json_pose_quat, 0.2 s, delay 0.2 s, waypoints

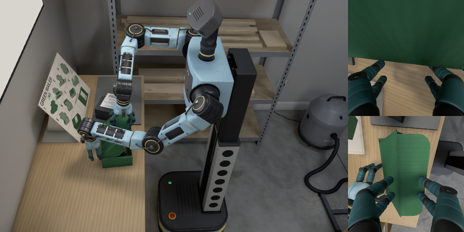R 416 32 187, 9 1 -100, -99 -11 -9, 48, tips 19 -32 131, 19 32 131, -19 32 131, -19 -32 131. L 548 74 51, -4 -25 -97, -12 96 -25, 84, tips 19 50 131, 19 -50 131, -19 -50 131, -19 50 131. Base. Camera 320 1122 1324, -10 -70 -70, -100 7 6
{"right": {"position": [0.416, 0.032, 0.187], "rotation": [0.036, -0.743, 0.667, -0.030], "gripper": 0.048, "thumb": [0.019, -0.032, 0.131], "index": [0.019, 0.032, 0.131], "middle": [-0.019, 0.032, 0.131], "ring": [-0.019, -0.032, 0.131]}, "left": {"position": [0.548, 0.074, 0.051], "rotation": [0.029, 0.055, -0.990, 0.126], "gripper": 0.084, "thumb": [0.019, 0.050, 0.131], "index": [0.019, -0.050, 0.131], "middle": [-0.019, -0.050, 0.131], "ring": [-0.019, 0.050, 0.131]}, "base": [0.000, 0.000, 0.000]}

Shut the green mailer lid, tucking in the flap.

{"right": {"position": [0.410, 0.031, 0.150], "rotation": [0.104, -0.736, 0.663, -0.092], "gripper": 0.049, "index": [0.019, 0.033, 0.131], "ring": [-0.019, -0.033, 0.131]}, "left": {"position": [0.548, 0.074, 0.050], "rotation": [0.030, 0.055, -0.990, 0.126], "gripper": 0.085, "thumb": [0.019, 0.051, 0.131], "index": [0.019, -0.051, 0.131]}, "base": [0.000, -0.001, 0.000]}
